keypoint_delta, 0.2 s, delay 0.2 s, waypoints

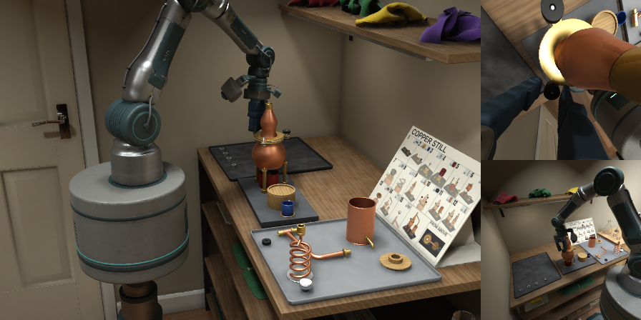R 36 597 1862, -10 98 -14, -53 -17 -83, 34. Base. Camera 825, -1 36 93, 100 2 0

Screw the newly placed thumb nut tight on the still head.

R498499501496500502533501487 B500501500
